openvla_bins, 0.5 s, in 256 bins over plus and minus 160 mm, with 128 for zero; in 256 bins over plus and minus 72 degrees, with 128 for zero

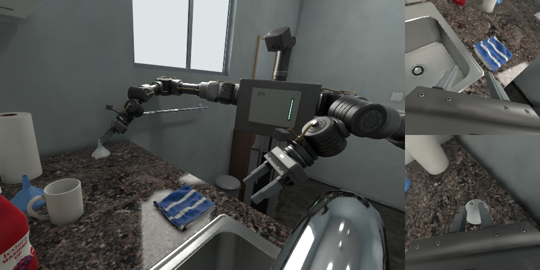R -477 21 912, -68 72 -9, -42 -29 86, 28. L 127 136 480, -75 63 17, -4 -30 95, 66. Camera 396, 7 -95 -29

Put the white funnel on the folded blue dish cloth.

117 140 127 128 128 128 65 128 128 128 128 128 128 152
